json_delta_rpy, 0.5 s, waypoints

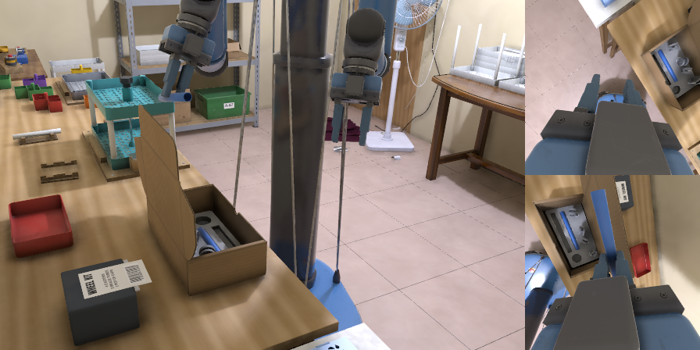R 485 -124 346, 48 -13 -87, 57 -70 42, 16. L 414 221 273, 45 0 -89, 0 -100 0, 43. Base. Camera 1355 330 617, -87 -26 -42, -30 95 2

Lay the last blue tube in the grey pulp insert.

{"right": {"position": {"x": 2.3, "y": 76.4, "z": -181.5}, "rotation": {"roll": 3.9, "pitch": 22.6, "yaw": 1.9}, "grip": 0.12}, "left": {"position": {"x": 0.2, "y": -0.4, "z": 0.0}}}
